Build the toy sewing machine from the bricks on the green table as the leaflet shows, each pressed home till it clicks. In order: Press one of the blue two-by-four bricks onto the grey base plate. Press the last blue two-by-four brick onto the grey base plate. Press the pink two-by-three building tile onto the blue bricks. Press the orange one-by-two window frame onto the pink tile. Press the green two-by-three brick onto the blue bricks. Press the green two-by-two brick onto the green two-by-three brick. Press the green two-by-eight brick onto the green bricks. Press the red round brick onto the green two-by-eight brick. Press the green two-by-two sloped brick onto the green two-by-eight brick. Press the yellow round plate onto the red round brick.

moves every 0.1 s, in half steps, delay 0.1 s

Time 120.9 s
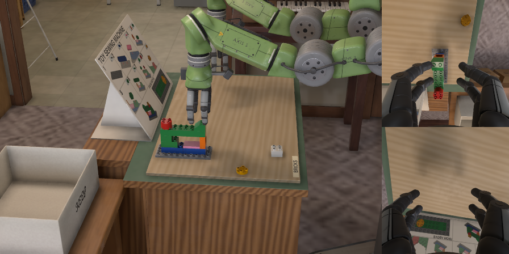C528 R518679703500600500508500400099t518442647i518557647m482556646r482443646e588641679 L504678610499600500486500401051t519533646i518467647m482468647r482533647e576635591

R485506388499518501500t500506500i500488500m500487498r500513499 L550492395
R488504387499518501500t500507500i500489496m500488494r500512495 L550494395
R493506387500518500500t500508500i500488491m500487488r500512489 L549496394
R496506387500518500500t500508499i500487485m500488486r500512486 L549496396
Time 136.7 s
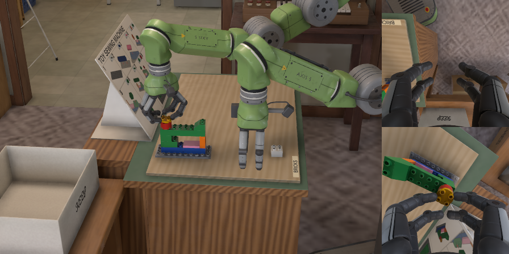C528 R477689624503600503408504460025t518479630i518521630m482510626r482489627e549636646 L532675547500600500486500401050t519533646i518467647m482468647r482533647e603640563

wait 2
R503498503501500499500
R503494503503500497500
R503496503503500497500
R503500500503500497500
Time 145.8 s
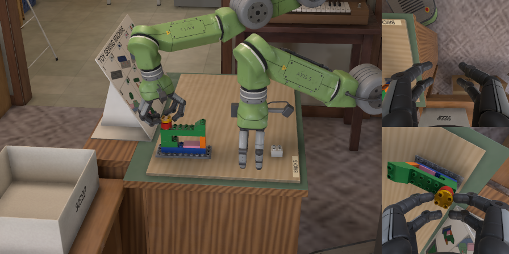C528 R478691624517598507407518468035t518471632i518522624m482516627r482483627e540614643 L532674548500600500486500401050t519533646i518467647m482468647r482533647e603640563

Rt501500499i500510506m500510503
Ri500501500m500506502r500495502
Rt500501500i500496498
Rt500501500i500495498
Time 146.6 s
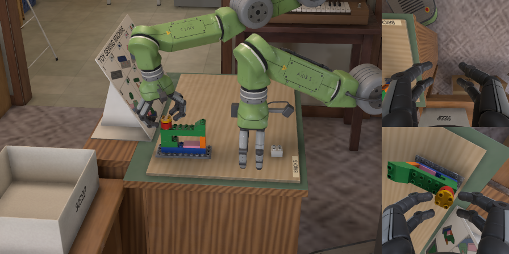C528 R478691624517598508407518468043t519471631i518530630m482529630r482471631e540614643 L532675548500600500486500401050t519533646i518467647m482468647r482533647e603640563

R506480502498498506500e520570507
R509474505494500513500
R509472505490500520500
R507478507490500520500
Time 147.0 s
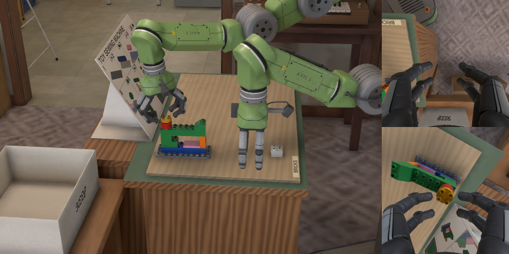C528 R478687625508600503406509466043t519471631i518529630m482529630r482471631e547632645 L532675548500600500486500401050t519533646i518467647m482468647r482533647e603640563

R506482505493500517500
R504490504496500510500
hold
hold
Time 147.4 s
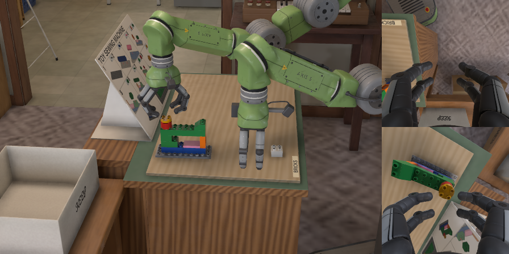C528 R478685625500600500406500466043t519471631i518529630m482529631r482471631e551639647 L532674548500600500486500401050t519533646i518467647m482468647r482533647e603640563

hold
hold
hold
Rt500505500i500495500m500495500r500505500
hold
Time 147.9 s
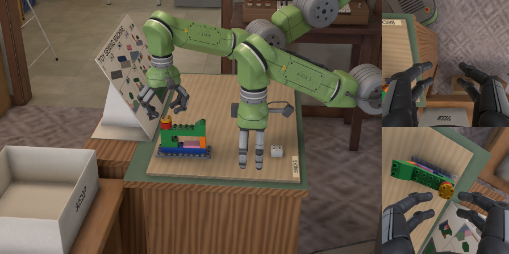C528 R478685625500600500406500466041t519472631i518529630m482528631r482472631e551638647 L532675548500600500486500401050t519533646i518467647m482468647r482533647e603640563

Ri500495500m500495500r500505500
Rt500503500i500495500m500495500r500505500
Ri500495500m500495500r500505500
Rt500502500i500495500m500495500r500505500
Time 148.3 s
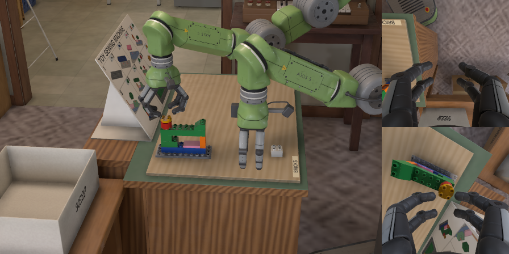C528 R478685625500600500406500466031t519476631i518523630m482522630r482477630e551638647 L532675548500600500486500401050t519533646i518467647m482468647r482533647e603640563

Rt500503500i500495500m500495500r500505500
Rt500503500i500495500m500495500r500505500
Rt500504500i500495500m500495500r500505500
Rt500504500i500495500m500495500r500505500
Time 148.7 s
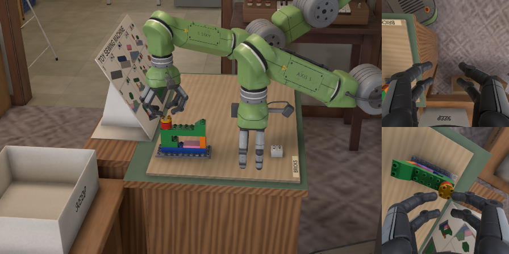C528 R478685625500600500406500466022t519480631i518517630m482517630r482483630e551638647 L532675548500600500486500401050t519533646i518467647m482468647r482533647e603640563

Rt500504500i500495500m500495500r500505500
Rt500504500i500495500m500495500r500505500
Rt500504500i500495500m500495500r500505500
Rt500505500i500495500m500495500r500505500
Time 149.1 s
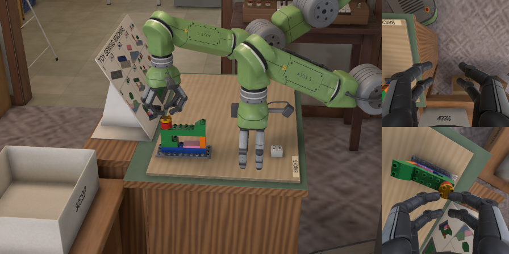C528 R478685625500600500406500466010t519485631i518511630m482510631r482490631e551638647 L532675548500600500486500401050t519533646i518467647m482468647r482533647e603640563

Rt500505499i500495500m500495500r500505500
Rt500505499i500495500m500495500r500505500
Rt500505500i500496500
Rt500504500
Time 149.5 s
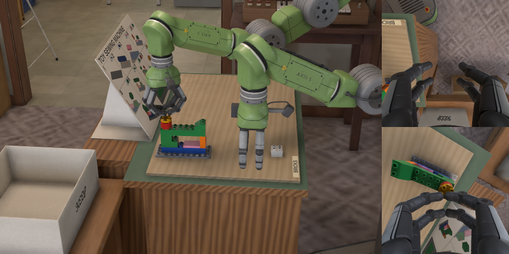C528 R478685625500600500406500466000t519491630i518506631m482506631r482493631e551638647 L532675548500600500486500401050t519533646i518467647m482468647r482533647e603640563

R504500501t500504500
R501502501t500501499i500497499m500496498r500504498
R501504501t500502498i500495497m500494497r500506497
R501504501
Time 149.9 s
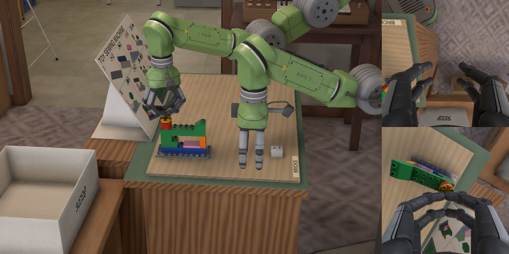C528 R478686625500600500406500466000t519492631i518505631m482506632r482494632e550638647 L532675548500600500486500401050t519533646i518467647m482468647r482533647e603640563

R503506500
R503506500t500502499i500496498
R504506501m500495497r500505497
R504510501t500504498i500492496m500491495r500509495
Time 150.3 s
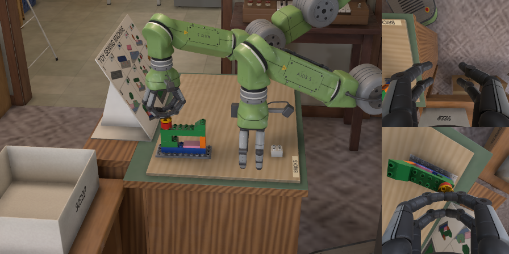C528 R478687625500600500406500466000t519493630i518505630m482506631r482494631e551639647 L532675548500600500486500401050t519533646i518467647m482468647r482533647e603640563

R504518501t500511493i500483488m500482487r500518487
R504524501t500516488i500476480m500474478r500526478
R504528501i500475480m500474478r500526478
R504534501t500515490i500476482
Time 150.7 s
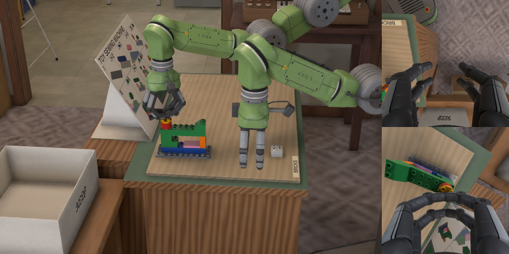C528 R478688625499600499406499466000t519494628i518504628m482505631r482494631e551639647 L532674548500600500486500401050t519533646i518467647m482468647r482533647e603640563

R504536501
R506536502
hold
hold
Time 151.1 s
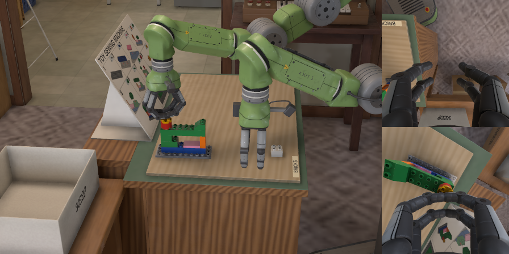C528 R478688625499600498406498466000t519494627i518504628m482505631r482494631e550638648 L533674548500600500486500401050t519533646i518467647m482468647r482533647e602640563

R506536502
R506528502t500512495i500481488m500477483r500523483
R506512502t500497504i500499501m500496497r500504497
R506484502t500479510i500525510m500522507r500478507
R506446502t500472510i500535510m500533507r500468507
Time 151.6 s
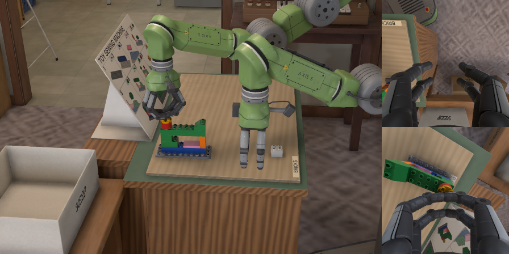C528 R478688625500600498406499466000t519493628i518503628m482505631r482494631e550639648 L532674548500600500486500401050t519533646i518467647m482468647r482533647e602640563

R514428505t500474508i500533509
R530436508t500485502i500519503m500518502r500482502
R543460512t500494500i500507500
R542468510t500499500
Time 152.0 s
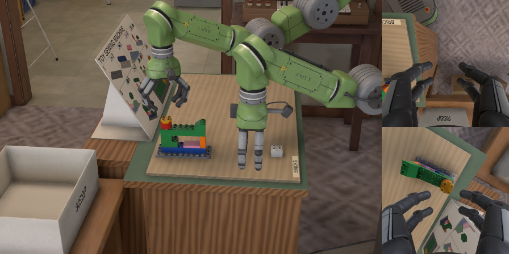C528 R481676626500600500406500466058t519464638i518537639m482537638r482464638e552639648 L532675547500600500486500401050t519533646i518467647m482468647r482533647e603640563

R542474513
R555482517
R572488521t500499501
R571490520t500498501
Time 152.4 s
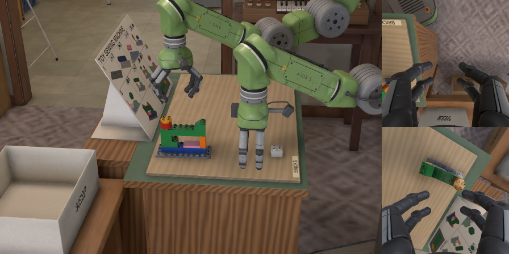C528 R488672628500600500406500466059t519464638i518538638m482538638r482462638e558638649 L532675548500600500486500401050t519533646i518467647m482468647r482533647e603640563

R555492517
R532496509
hold
hold
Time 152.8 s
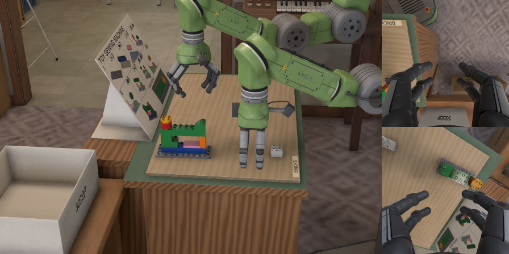C528 R500671632499600500406499466061t519462639i518538638m482538638r482462638e569636653 L532674548500600500486500401050t519533646i518467647m482468647r482533647e602640563

hold
R503498500
hold
hold
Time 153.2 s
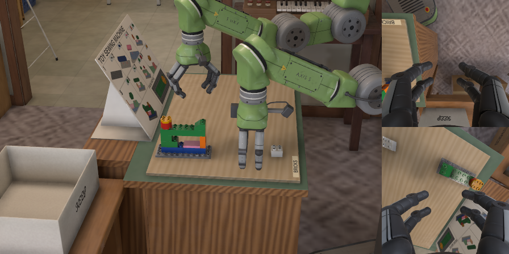C528 R499671632500600500406500466061t519462639i518538638m482538638r482462638e568636653 L532675548500600500486500401050t519533646i518467647m482468647r482533647e603640563

hold
hold
hold
hold
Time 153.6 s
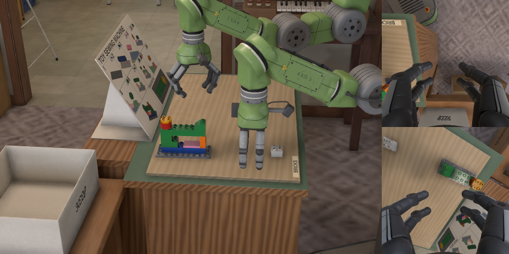C528 R500671632500600500406500466061t519462639i518538638m482538638r482462638e568636653 L532675548500600500486500401050t519533646i518467647m482468647r482533647e603640563

hold
hold
hold
hold
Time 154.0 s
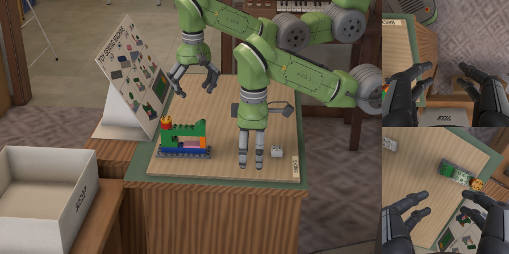C528 R499671632500600500406500466061t519462639i518538638m482538638r482462638e569636653 L532675548500600500486500401050t519533646i518467647m482468647r482533647e603640563

hold
hold
hold
hold
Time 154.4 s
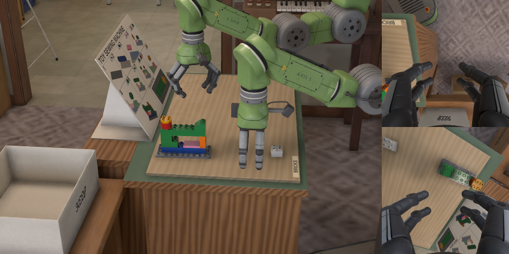C528 R499671632500600500406500466061t519462639i518538638m482538638r482462638e568636653 L532675548500600500486500401050t519533646i518467647m482468647r482533647e603640563

done
